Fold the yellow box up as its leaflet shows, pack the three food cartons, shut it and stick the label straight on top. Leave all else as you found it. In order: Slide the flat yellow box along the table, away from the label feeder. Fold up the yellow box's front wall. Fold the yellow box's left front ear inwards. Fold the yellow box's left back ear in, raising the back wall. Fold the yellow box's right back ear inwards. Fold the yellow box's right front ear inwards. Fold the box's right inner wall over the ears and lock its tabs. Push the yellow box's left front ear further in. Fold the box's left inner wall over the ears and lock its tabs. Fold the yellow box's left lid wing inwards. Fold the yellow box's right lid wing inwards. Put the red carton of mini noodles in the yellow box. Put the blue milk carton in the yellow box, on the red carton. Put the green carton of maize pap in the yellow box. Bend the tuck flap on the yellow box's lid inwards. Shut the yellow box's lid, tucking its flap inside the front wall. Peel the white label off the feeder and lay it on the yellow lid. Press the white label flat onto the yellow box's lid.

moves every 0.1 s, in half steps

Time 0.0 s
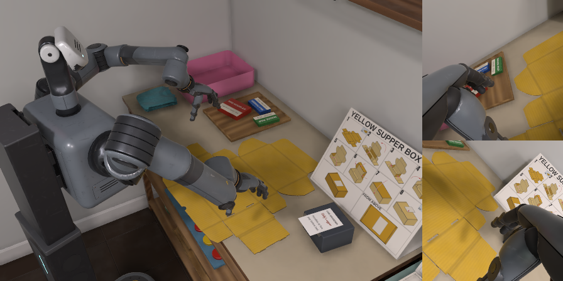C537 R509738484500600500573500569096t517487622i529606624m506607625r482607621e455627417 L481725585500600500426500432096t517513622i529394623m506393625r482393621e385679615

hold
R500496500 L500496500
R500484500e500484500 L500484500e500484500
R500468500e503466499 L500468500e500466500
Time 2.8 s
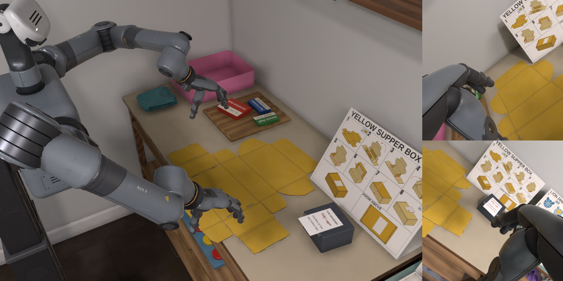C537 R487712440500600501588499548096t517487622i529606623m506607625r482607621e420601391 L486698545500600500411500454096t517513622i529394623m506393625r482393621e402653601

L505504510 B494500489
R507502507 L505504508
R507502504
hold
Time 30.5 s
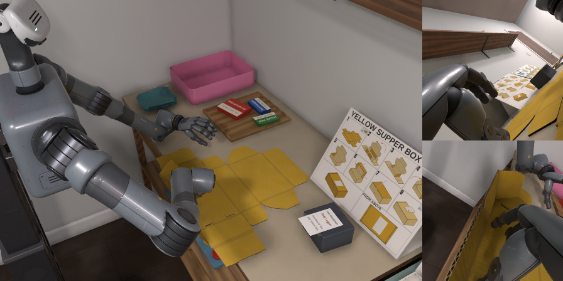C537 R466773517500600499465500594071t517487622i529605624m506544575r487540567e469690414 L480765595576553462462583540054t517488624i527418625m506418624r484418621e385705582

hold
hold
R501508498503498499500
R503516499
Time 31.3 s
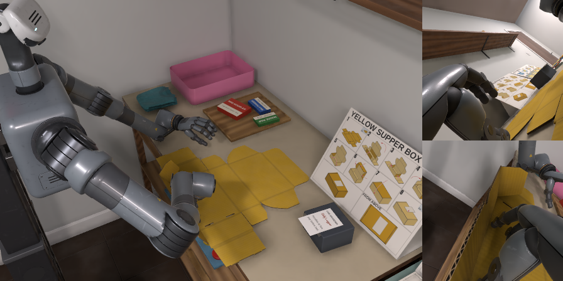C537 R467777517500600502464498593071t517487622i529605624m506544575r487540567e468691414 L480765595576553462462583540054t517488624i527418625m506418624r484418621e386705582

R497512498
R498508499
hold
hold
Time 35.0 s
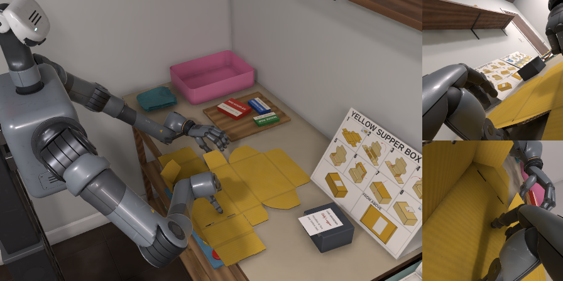C537 R487775526533593514473495596070t517487622i529604624m506544575r487540567e460701415 L490769581562568460443574537054t517489623i527418625m506418624r484418621e383703586

R501502498
R501506498
R498512499
R498516499i500503499
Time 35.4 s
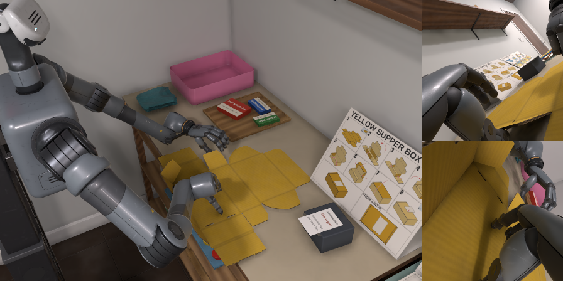C537 R487776526534593515473495596071t516486621i529604624m506544575r487540567e460701415 L490769581562568460443574537054t517489623i527418625m506418624r484418621e384703586

R501520498t501500500
R502524497
R502528497t502501501i500503499
R502528497497500501500 Lt500498501
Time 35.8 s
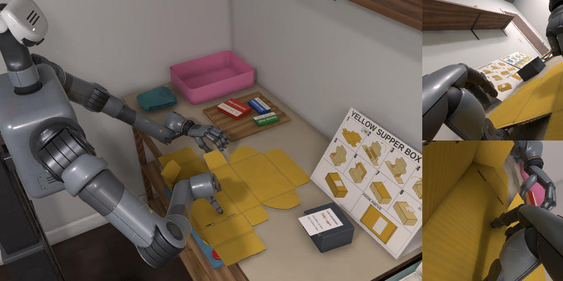C537 R487776527534593515473494596072t515486621i529605624m506544575r487540567e460701416 L489768581562568460443574537054t516489623i527418625m506418624r484418621e384703585

Rt503502501i500504499 L503502502
Rt503502501
Rt504503501 Lt501498500
hold
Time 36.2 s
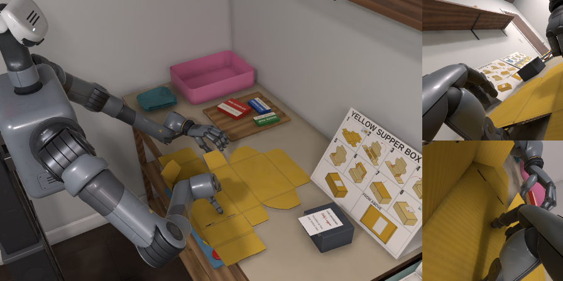C537 R487776527534593515474494596073t515485621i529605624m506544575r487540567e460702416 L489768581562568460443574537054t516488624i527418625m506418624r484418621e383703586

R500530496 Lt501499499e500490512
Rt505504502 Le504480519
Rt505505502 Le507476519
Le511476516
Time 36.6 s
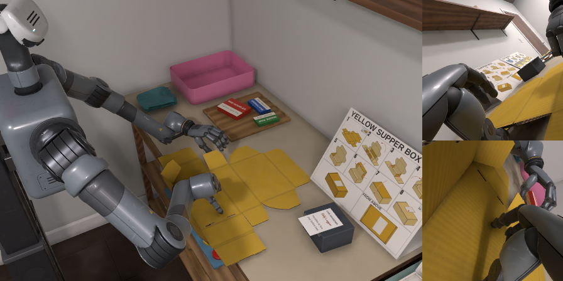C537 R487776527534593515473494596073t515485621i529605624m506544575r487540567e460702416 L489768581562568460443574537054t517488623i527418625m506418624r484418621e385700589

Rt506505502 Le511474516
Rt506506502i501504498 Le514474516
Le514476511
hold
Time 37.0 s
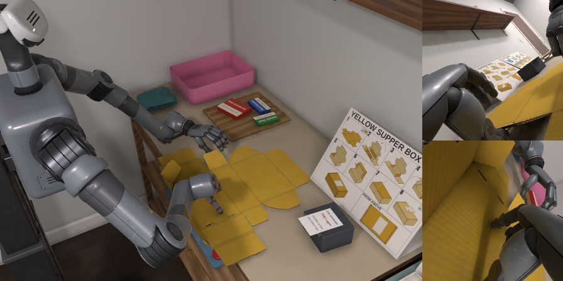C537 R487776527534593515473495596073t516485621i529605624m506544575r487540567e460702416 L489768581562568460443574537054t517488623i527418625m506418624r484418621e388695591

Rt506507502
Rt507508502
hold
L506502502
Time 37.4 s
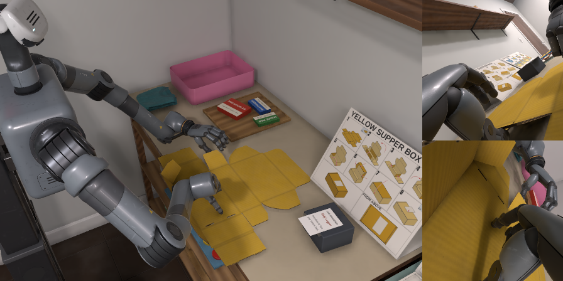C537 R487776526535593514474496596072t516486621i529606623m506544575r487540567e460702416 L489768581562568460443574537054t517488623i527418625m506418624r484418621e388694592

Rt507505501
L509500501505502503500i500505500m500505500r500505500
L515498498515504507500t500499500
L519496493519506507500i500505500m500505500r500505500
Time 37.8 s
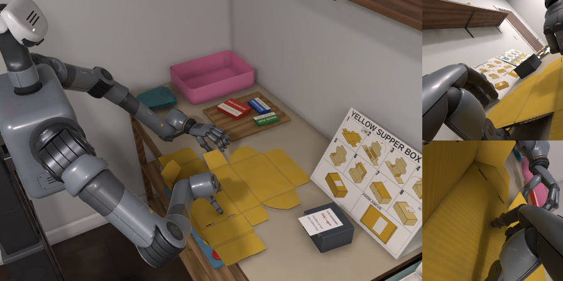C537 R487776526535593514473496596073t516486621i529606623m506544575r487540567e460702416 L491768580559572464442569543050t517489623i526423625m506422624r485422621e388692593

L512496489522508507500i499505500m500505500r500505500
Ri500502498 L506496490522510507500i499506500m500505500r501506500
L505498492521508508500t500499500i499506500m500505500r501506500
L506498490519508507500i499506500m500505500r501506500
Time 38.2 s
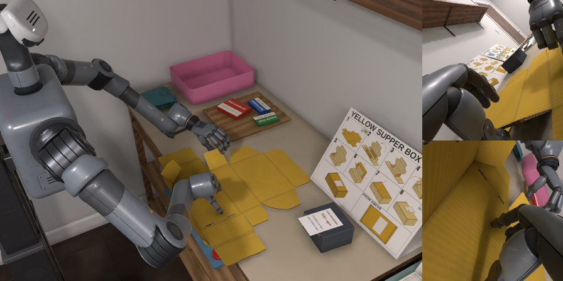C537 R487776526535593514473496596073t516486621i529606623m506544575r487540567e460702416 L491767578553580473442558557044t517489623i526429625m506428624r485429621e388687597

Rt507506501 L506498490520508506500i499506500m500505500r501506500
Ri500503498 L506496490522508507500i499506500m500505500r501506500
L506498490521508508500i499506500m500505500r501506499
Rt508506502 L509500489519508507500i499506499m500505500r501506499
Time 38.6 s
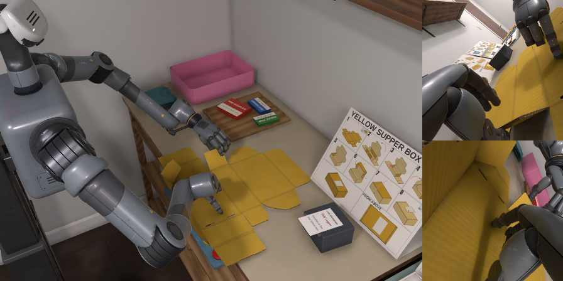C537 R487776526535593514473496596073t516486620i529606623m506544575r487540567e460702416 L492766576548586483444545569037t517489623i525437625m506434624r486436621e389681599

L508500491521508508500i499507499m500505500r501506500
Ri501504498 L506500490521508508500i499506500m500505500
Rt508506502 L506500490519508507500m500505500r500505500
R500532496 L506500490519508507500i500505500m500505500r500506500
